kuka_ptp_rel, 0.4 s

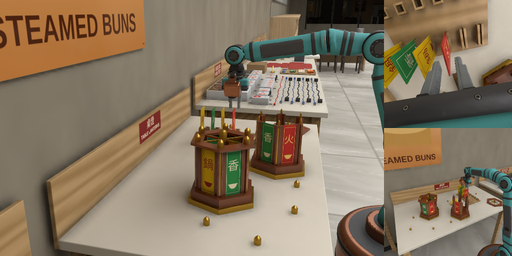R joints 1 12 87 0 80 -95, 783 -11 178, 0 0 -100, -100 -7 0, 25. Camera 417 1602 580, 32 -90 -29, -94 -33 0

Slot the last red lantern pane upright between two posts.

PTP_REL {A1 0.01, A2 0.34, A3 2.57, A4 0.00, A5 -2.87, A6 0.44}
